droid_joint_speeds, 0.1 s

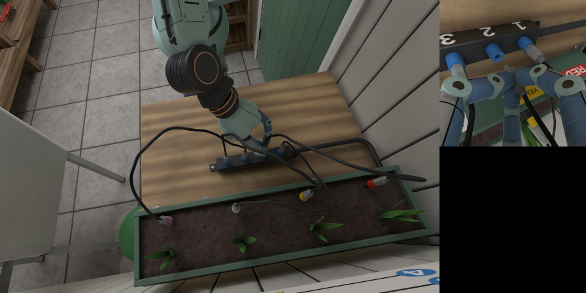R joints 7 23 98 52 40 -100, 567 54 879, 34 46 -82, 47 67 57, 6, tips 0 -8 144, 11 5 145, -11 5 145. Torso joints 161. Base. Camera 747 -68 1353, -40 4 -92, 28 96 -8

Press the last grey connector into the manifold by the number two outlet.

[0.00, 0.03, 0.01, 0.10, -0.01, -0.11, 0.89, 0.000, 0.000, 0.000, 0.000, 0.000, 0.000, 0.000, 0.000, 0.000, 0.000, 0.000, 0.000, 0.00]
